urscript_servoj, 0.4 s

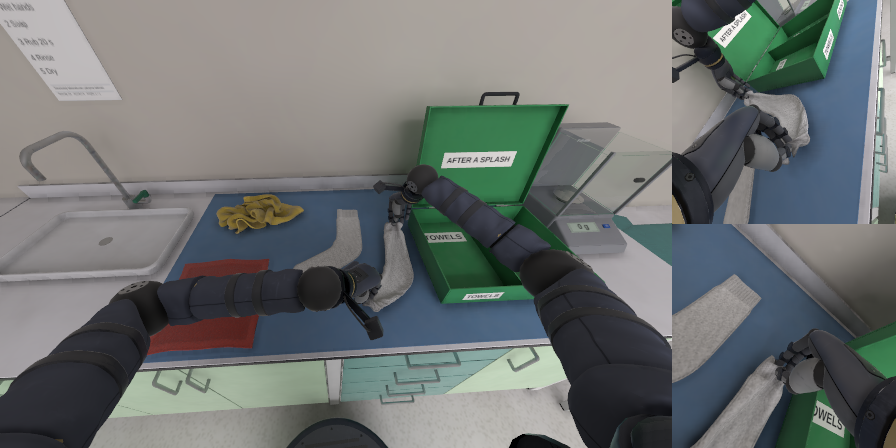R joints 62 37 -57 76 50 -75 34, 663 -256 969, -16 1 -99, 99 -5 -16, 0, tips 17 45 122, 22 58 126, 4 54 124, -12 52 122, -28 54 109. L joints 60 18 -84 118 30 -69 49, 404 -110 968, 9 -11 -99, -63 77 -14, 0, tips 16 -44 121, 20 -58 125, 4 -55 124, -12 -54 122, -28 -56 109. Torso joints 760. Base. Head -6 43. Camera 133 -7 1477, 73 -7 -68, -10 -100 0
servoj([1.0875, 0.6471, -1.0021, 1.3241, 0.8704, -1.3110, 0.5999]) # right
rq_move(255) # right
set_thumb([0.017, 0.045, 0.122]) # right
set_index([0.022, 0.058, 0.126]) # right
set_middle([0.004, 0.054, 0.124]) # right
set_ring([-0.012, 0.052, 0.122]) # right
set_little([-0.028, 0.054, 0.109]) # right
servoj([1.0515, 0.3090, -1.4640, 2.0577, 0.5298, -1.1962, 0.8545]) # left
rq_move(255) # left
set_thumb([0.016, -0.044, 0.121]) # left
set_index([0.020, -0.058, 0.125]) # left
set_middle([0.004, -0.055, 0.124]) # left
set_ring([-0.012, -0.054, 0.122]) # left
set_little([-0.028, -0.056, 0.109]) # left
set_torso([0.760])
set_base([0.000, 0.000, 0.0000])
set_head([-0.0993, 0.7499])

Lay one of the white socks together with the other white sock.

servoj([1.1024, 0.6351, -1.0013, 1.3097, 0.8745, -1.3346, 0.6032]) # right
rq_move(254) # right
set_thumb([0.017, 0.057, 0.116]) # right
set_index([0.021, 0.046, 0.121]) # right
set_middle([0.004, 0.051, 0.122]) # right
set_ring([-0.012, 0.051, 0.122]) # right
set_little([-0.028, 0.053, 0.109]) # right
servoj([1.0619, 0.3118, -1.4536, 2.0635, 0.5482, -1.2034, 0.8487]) # left
rq_move(254) # left
set_thumb([0.017, -0.056, 0.116]) # left
set_index([0.020, -0.048, 0.121]) # left
set_middle([0.004, -0.054, 0.123]) # left
set_little([-0.028, -0.057, 0.109]) # left
set_base([0.000, 0.000, 0.0004])
